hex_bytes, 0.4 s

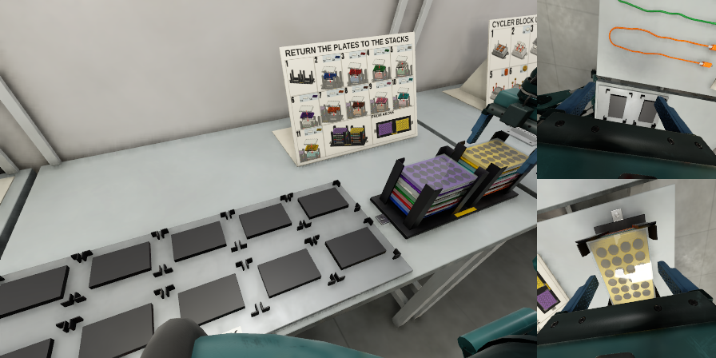R 501 331 443, 0 100 0, 36 0 -93, 104. L -495 275 30, -1 100 -2, -31 2 95, 104. Base. Head -18 43. Camera 439, 0 68 73, 100 0 0

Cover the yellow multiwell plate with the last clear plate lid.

7E59595CB8008008000E58008008008008008000E5800800800800800
